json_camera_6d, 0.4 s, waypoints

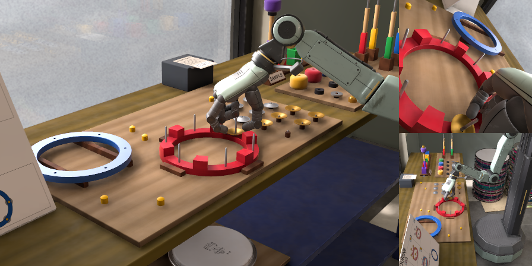R 82 -2 1293, -1 92 40, -98 7 -18, 19, tips 23 29 129, 23 82 131, 8 54 77, -13 51 68. Camera 1320, 1 -92 -40
{"arm": {"position": [0.082, -0.002, 1.293], "rotation": [0.191, 0.397, -0.898, -0.981, 0.071, -0.178], "gripper": 0.019, "thumb": [0.023, 0.029, 0.129], "index": [0.023, 0.082, 0.131], "middle": [0.008, 0.054, 0.077], "ring": [-0.013, 0.051, 0.068]}}

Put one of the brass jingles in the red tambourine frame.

{"arm": {"position": [0.083, -0.001, 1.293], "rotation": [0.191, 0.397, -0.898, -0.982, 0.071, -0.177], "gripper": 0.017, "thumb": [0.023, 0.030, 0.129], "index": [0.023, 0.081, 0.131], "middle": [0.008, 0.054, 0.077], "ring": [-0.013, 0.052, 0.068]}}
